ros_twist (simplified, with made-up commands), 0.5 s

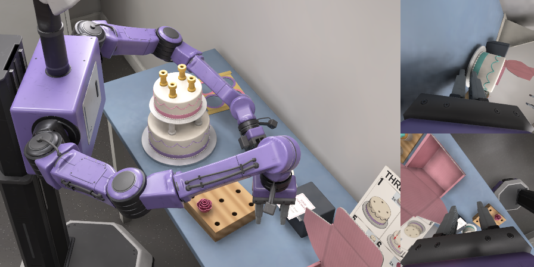R 619 -374 306, 0 0 -100, -100 -3 0, 46. L 632 55 21, 38 -77 -51, 23 -46 86, 14. Base. Camera 505 -1329 1474, -4 72 -69, 100 6 1

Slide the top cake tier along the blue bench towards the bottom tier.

right_twist: {linear: {x: 0.000, y: 0.000, z: 0.000}, angular: {x: 0.00, y: 0.00, z: 0.00}}
right_gripper: {position: 0.046}
left_twist: {linear: {x: 0.003, y: -0.007, z: 0.002}, angular: {x: 0.00, y: 0.00, z: 0.00}}
left_gripper: {position: 0.014}
cmd_vel: {linear: {x: 0.000, y: 0.000}, angular: {z: 0.002}}
